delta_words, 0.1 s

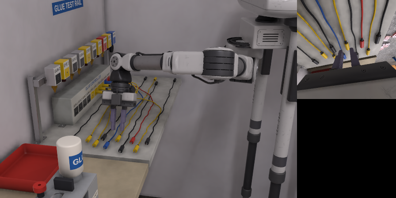R -109 527 1108, -7 94 -35, 98 -1 -21, 21. Base. Camera 573, 0 36 93, 100 1 0

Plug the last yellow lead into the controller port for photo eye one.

R left 1 near 5 ccw 1 B500500500
